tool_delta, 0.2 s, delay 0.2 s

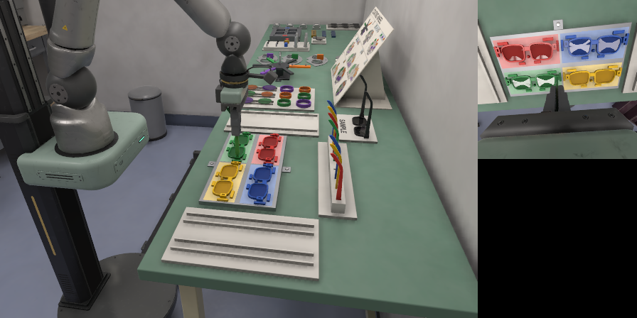R -19 420 844, -1 100 0, -18 0 -98, 3. Camera 522, -1 51 86, 100 3 0

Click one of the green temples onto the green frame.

R500500512500500500497
